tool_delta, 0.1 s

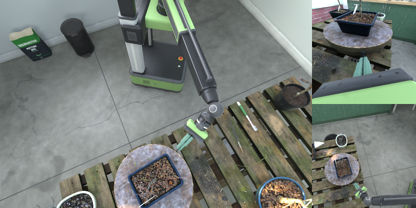R 108 875 128, -60 56 -57, -77 -23 60, 3. Camera 901, -2 92 38, 100 2 0

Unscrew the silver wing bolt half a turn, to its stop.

R501497502488494483497
